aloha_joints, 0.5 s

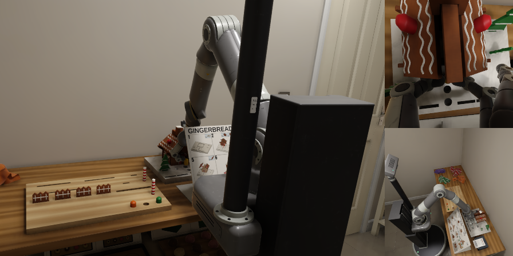R joints -13 37 -14 109 13 15 72, 681 -7 61, 38 -6 -92, 1 -100 7, 12, tips 0 -20 158, 30 111 167, 0 15 160, -30 110 167. Torso joints 803. Base. Camera -630 497 594, 90 -36 -26, -35 -93 7
[-0.220, 0.647, -0.244, 1.908, 0.232, 0.255, 1.256, 0.08, 0.000, -0.020, 0.158, 0.030, 0.111, 0.167, 0.000, 0.015, 0.160, -0.030, 0.110, 0.167, 0.803, 0.000, 0.000, 0.000]

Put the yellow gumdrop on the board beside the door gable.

[-0.271, 0.676, -0.281, 1.910, 0.241, 0.221, 1.296, 0.00, 0.000, -0.018, 0.158, 0.030, 0.111, 0.167, 0.000, 0.011, 0.159, -0.030, 0.110, 0.167, 0.803, 0.000, 0.000, 0.000]
